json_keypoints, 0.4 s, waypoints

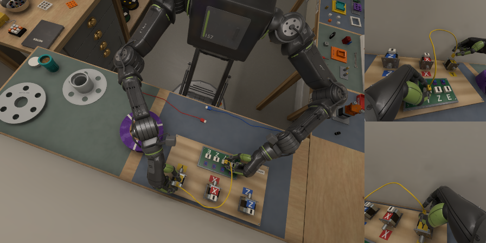R 685 26 104, 7 71 -70, 100 -5 5, 8, tips 15 31 124, 15 63 125, 6 44 75, -10 40 66, -21 39 60. L 543 195 46, 5 -77 -64, -99 -11 5, 3, tips 13 -33 124, 16 -57 125, 7 -45 63, -10 -43 56, -22 -42 51. Base. Camera 688 5 717, -35 -5 -94, -33 94 7
{"right": {"points": [677.2, -59.9, 187.8, 671.4, 26.3, 103.3, 699.0, 25.0, 104.7], "thumb": [15.1, 30.6, 124.0], "index": [15.4, 62.8, 125.3], "middle": [6.4, 43.9, 74.7], "ring": [-9.6, 40.1, 66.4], "little": [-21.2, 39.2, 60.1]}, "left": {"points": [536.7, 287.8, 121.8, 531.3, 194.1, 46.1, 553.9, 196.5, 44.9], "thumb": [13.3, -33.4, 124.1], "index": [15.9, -57.3, 125.3], "middle": [6.5, -45.0, 62.5], "ring": [-10.2, -43.2, 55.9], "little": [-21.9, -41.6, 50.8]}, "base": [0.0, 0.0, 0.000]}

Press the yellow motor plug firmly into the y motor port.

{"right": {"points": [678.4, -59.5, 184.0, 676.4, 26.5, 99.7, 696.3, 25.6, 100.7], "thumb": [15.1, 35.9, 124.0], "index": [16.5, 56.5, 125.3], "middle": [6.5, 43.9, 74.4], "ring": [-9.7, 40.9, 65.9], "little": [-21.0, 39.2, 60.2]}, "left": {"points": [536.2, 286.1, 116.6, 531.5, 192.8, 40.5, 551.4, 195.0, 39.3], "thumb": [14.7, -51.3, 118.2], "index": [18.6, -40.7, 118.7], "middle": [6.5, -45.0, 62.4], "ring": [-10.3, -43.4, 55.5], "little": [-21.3, -40.8, 51.5]}, "base": [0.0, -0.1, 0.000]}
